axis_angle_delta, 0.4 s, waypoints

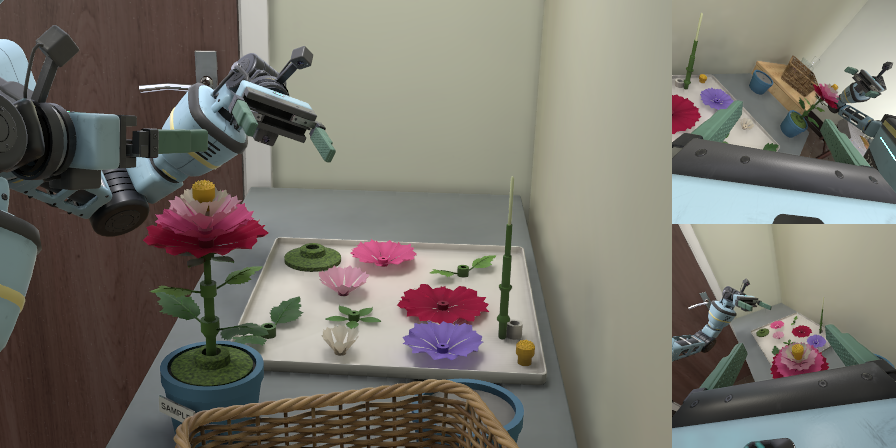R 418 -35 352, 43 88 -21, 90 -42 10, 110. L 483 346 246, 42 -89 -16, -80 -45 40, 110. Camera 741 -951 619, -14 93 -35, 99 15 0

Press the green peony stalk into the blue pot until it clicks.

right position: 0.0 0.0 0.0
left position: 11.6 -7.9 -8.0; rotation: 0.40 0.86 0.32 24.6
